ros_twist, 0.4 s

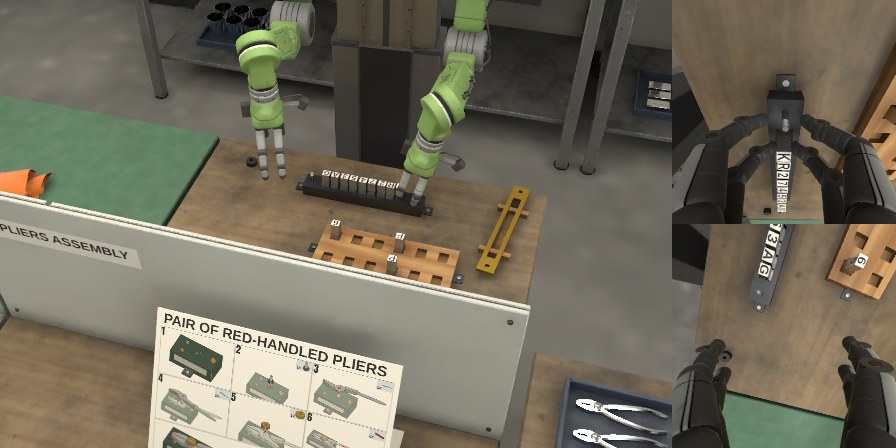R 348 -174 157, 2 5 -100, 96 28 4, 126, tips 18 -74 147, 18 74 147, -18 74 147, -18 -74 147. L 305 124 54, -1 -24 -97, 100 -7 1, 34, tips 18 25 146, 18 -25 146, -18 -14 148, -18 14 148. Base. Camera 1652 297 1330, -68 -17 -71, -22 97 -3

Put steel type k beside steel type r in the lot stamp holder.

right_twist: {linear: {x: 0.000, y: 0.000, z: 0.000}, angular: {x: 0.00, y: 0.00, z: 0.00}}
right_gripper: {position: 0.126}
right_thumb: {thumb_x: 0.000, thumb_y: 0.000, thumb_z: 0.000}
right_index: {index_x: 0.000, index_y: 0.000, index_z: 0.000}
right_middle: {middle_x: 0.000, middle_y: 0.000, middle_z: 0.000}
right_ring: {ring_x: 0.000, ring_y: 0.000, ring_z: 0.000}
left_twist: {linear: {x: 0.000, y: 0.001, z: -0.004}, angular: {x: 0.00, y: 0.00, z: 0.00}}
left_gripper: {position: 0.034}
left_thumb: {thumb_x: 0.000, thumb_y: 0.000, thumb_z: 0.000}
left_index: {index_x: 0.000, index_y: 0.000, index_z: 0.000}
left_middle: {middle_x: 0.000, middle_y: 0.000, middle_z: 0.000}
left_ring: {ring_x: 0.000, ring_y: 0.000, ring_z: 0.000}
cmd_vel: {linear: {x: 0.000, y: 0.000}, angular: {z: 0.000}}
